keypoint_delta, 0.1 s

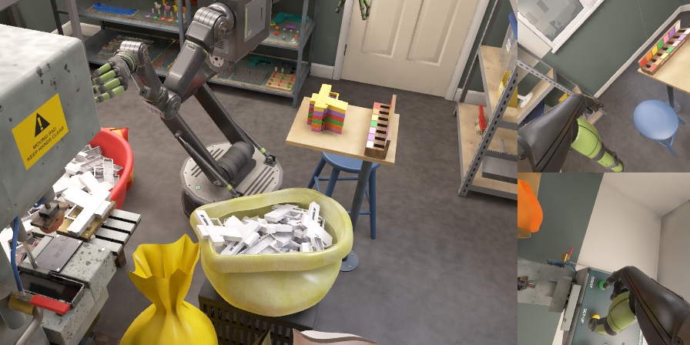R -380 594 951, -69 17 -70, 63 -32 -70, 42, tips 15 8 125, 15 85 125, 6 44 74, -10 40 66, -21 39 59. L 413 712 1863, 0 100 0, -88 0 48, 96, tips 15 12 123, 21 -106 124, 4 -106 125, -13 -107 122, -28 -104 102. Base. Camera 975, 3 65 76, 100 -4 0

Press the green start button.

R496500489501500500501500500t500500500i500500500m500500500r499500500l501500500 L500500500500500500500500500 B500500500
